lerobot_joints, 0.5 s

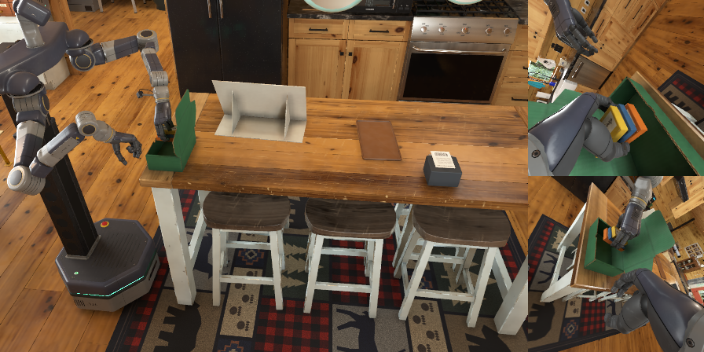R joints 72 58 -65 113 79 -86 -37, 413 -242 163, 19 -10 -98, 47 88 0, 39, tips 15 20 124, 24 74 125, 6 74 125, -10 40 66, -22 39 60. L joints 32 90 -100 92 99 -44 -39, 476 11 111, 26 4 -97, -1 100 4, 50, tips 15 -11 124, 24 -76 125, 7 -76 126, -10 -43 56, -22 -42 51. Torso joints 659. Base. Camera 1121 -1545 1170, -11 77 -62, 99 13 -2
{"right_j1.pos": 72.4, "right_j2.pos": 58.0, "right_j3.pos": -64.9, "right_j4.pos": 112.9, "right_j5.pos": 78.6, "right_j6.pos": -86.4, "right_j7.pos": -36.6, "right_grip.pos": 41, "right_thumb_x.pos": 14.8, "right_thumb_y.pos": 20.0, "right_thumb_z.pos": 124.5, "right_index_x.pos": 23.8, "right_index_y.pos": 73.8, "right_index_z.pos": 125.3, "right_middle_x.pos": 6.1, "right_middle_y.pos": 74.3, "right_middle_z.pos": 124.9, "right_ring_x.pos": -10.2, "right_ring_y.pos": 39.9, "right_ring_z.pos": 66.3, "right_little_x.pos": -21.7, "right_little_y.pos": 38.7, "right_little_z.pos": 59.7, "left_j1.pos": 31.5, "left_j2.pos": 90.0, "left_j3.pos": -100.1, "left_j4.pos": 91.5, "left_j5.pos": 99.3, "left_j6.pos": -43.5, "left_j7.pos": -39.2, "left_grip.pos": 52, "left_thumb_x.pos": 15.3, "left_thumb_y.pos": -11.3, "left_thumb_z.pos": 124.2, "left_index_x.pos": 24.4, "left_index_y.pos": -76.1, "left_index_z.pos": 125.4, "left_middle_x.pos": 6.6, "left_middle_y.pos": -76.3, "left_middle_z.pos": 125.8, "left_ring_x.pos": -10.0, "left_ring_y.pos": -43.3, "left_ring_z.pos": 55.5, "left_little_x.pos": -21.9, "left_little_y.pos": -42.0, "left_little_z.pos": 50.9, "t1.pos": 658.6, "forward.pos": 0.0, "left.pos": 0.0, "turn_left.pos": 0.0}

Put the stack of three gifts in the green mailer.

{"right_j1.pos": 72.3, "right_j2.pos": 58.2, "right_j3.pos": -64.7, "right_j4.pos": 112.8, "right_j5.pos": 78.9, "right_j6.pos": -86.5, "right_j7.pos": -36.4, "right_grip.pos": 40, "right_thumb_x.pos": 14.8, "right_thumb_y.pos": 19.5, "right_thumb_z.pos": 124.8, "right_index_x.pos": 23.8, "right_index_y.pos": 73.8, "right_index_z.pos": 125.3, "right_middle_x.pos": 5.6, "right_middle_y.pos": 73.8, "right_middle_z.pos": 125.1, "right_ring_x.pos": -10.3, "right_ring_y.pos": 39.8, "right_ring_z.pos": 66.2, "right_little_x.pos": -21.5, "right_little_y.pos": 38.6, "right_little_z.pos": 59.7, "left_j1.pos": 30.6, "left_j2.pos": 89.8, "left_j3.pos": -100.6, "left_j4.pos": 91.1, "left_j5.pos": 98.6, "left_j6.pos": -42.6, "left_j7.pos": -38.5, "left_grip.pos": 37, "left_thumb_x.pos": 17.3, "left_thumb_y.pos": -44.4, "left_thumb_z.pos": 117.2, "left_index_x.pos": 22.6, "left_index_y.pos": -59.3, "left_index_z.pos": 121.6, "left_middle_x.pos": 5.8, "left_middle_y.pos": -60.4, "left_middle_z.pos": 120.8, "left_ring_x.pos": -10.2, "left_ring_y.pos": -43.6, "left_ring_z.pos": 55.3, "left_little_x.pos": -21.5, "left_little_y.pos": -42.0, "left_little_z.pos": 51.0, "t1.pos": 656.5, "forward.pos": 0.1, "left.pos": 0.1, "turn_left.pos": 0.0}
